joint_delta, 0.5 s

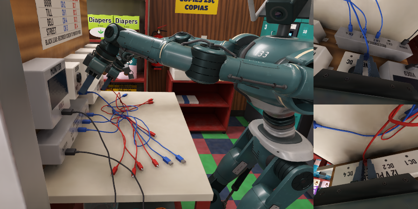R joints 97 39 -113 59 -89 46 -156, 697 -344 87, 55 -1 -83, 1 100 0, 11. L joints 98 5 -88 47 -108 73 -135, 697 48 211, 55 -1 -84, 0 100 -1, 14. Torso joints 401. Base. Camera 509 766 456, -7 -92 -38, -100 7 4

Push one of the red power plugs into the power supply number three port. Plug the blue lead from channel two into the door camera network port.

R489484507466505485485489 L503531492569480494544515 B500500500
